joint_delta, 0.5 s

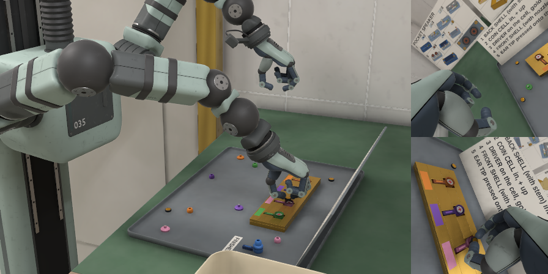R joints 117 5 58 76 37 -8 -44, 598 42 25, 0 1 -100, 82 57 1, 2, tips 15 27 90, 15 48 92, 5 36 58, -8 34 52. L joints 167 33 36 120 62 -14 -1, 462 252 168, -1 -1 -100, -94 -34 2, 10, tips 14 -23 91, 14 -56 92, 5 -36 62, -8 -34 55. Torso joints 518. Base. Camera 1019 -879 549, -52 78 -36, 84 55 -1

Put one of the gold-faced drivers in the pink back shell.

R494497497493495502498498t500502499i501497498m500500501r500500500 Lt500500500i500500500m500500500r500500500 B500500500
